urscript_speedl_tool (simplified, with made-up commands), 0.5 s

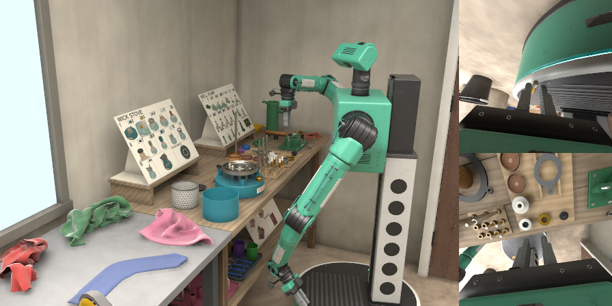R 288 581 2354, 1 100 -1, 45 1 89, 22. L 338 1281 1854, 58 74 -34, 50 0 87, 17. Base. Camera 1570, 0 30 95, 100 0 0

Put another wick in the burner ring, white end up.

right: speedl(in_tool([0.000, 0.000, 0.000, 0.00, 0.00, 0.00]), a=5)
right: rq_move(204)
left: speedl(in_tool([0.001, -0.001, -0.001, 0.01, 0.00, -0.01]), a=5)
left: rq_move(236)
set_base([0.000, 0.000, 0.000])
